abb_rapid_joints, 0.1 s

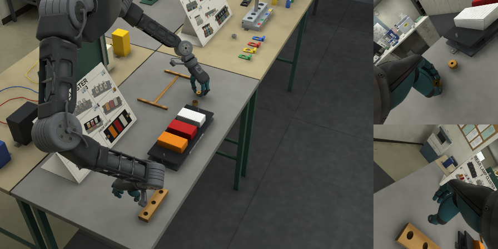R joints 11 56 -64 85 -95 75 21, 185 -332 82, -4 23 -97, -99 15 8, 44, tips 15 17 124, 24 77 125, 6 77 125, -10 40 66. L joints -23 25 0 76 70 -29 -65, 306 377 21, -1 0 -100, -90 43 1, 21, tips 15 -27 124, 24 -63 126, 6 -64 125, -10 -40 65. Torso joints 651. Base. Camera 587 -1222 1280, -15 73 -67, 98 20 0
T_ROB_R: MoveAbsJ [11.1,55.8,-64.0,84.6,-94.7,75.1,21.1], vmax, fine, tool0;
T_ROB_R: g_MoveTo 44.2;
T_ROB_R: Set_thumb [15.1,17.5,124.3];
T_ROB_R: Set_index [23.7,76.7,125.4];
T_ROB_R: Set_middle [6.3,76.7,125.1];
T_ROB_R: Set_ring [-9.9,40.2,65.7];
T_ROB_L: MoveAbsJ [-23.3,25.3,0.0,76.4,70.5,-29.1,-65.0], vmax, fine, tool0;
T_ROB_L: g_MoveTo 21.2;
T_ROB_L: Set_thumb [15.1,-27.0,124.4];
T_ROB_L: Set_index [23.8,-62.6,125.6];
T_ROB_L: Set_middle [6.5,-63.8,125.1];
T_ROB_L: Set_ring [-10.1,-40.3,65.5];
Set_torso [650.8];
Set_base [0.0,0.0,0.0];

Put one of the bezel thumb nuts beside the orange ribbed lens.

T_ROB_R: g_MoveTo 44.1;
T_ROB_R: Set_thumb [15.2,17.5,124.4];
T_ROB_R: Set_index [23.6,76.5,125.0];
T_ROB_R: Set_middle [6.2,76.9,125.1];
T_ROB_R: Set_ring [-9.9,40.2,65.1];
T_ROB_L: MoveAbsJ [-23.4,25.4,0.1,76.7,70.4,-29.2,-64.8], vmax, fine, tool0;
T_ROB_L: g_MoveTo 5.2;
T_ROB_L: Set_thumb [16.6,-43.8,119.2];
T_ROB_L: Set_index [22.7,-56.2,122.8];
T_ROB_L: Set_middle [6.4,-55.3,122.0];
T_ROB_L: Set_ring [-10.1,-40.3,62.6];
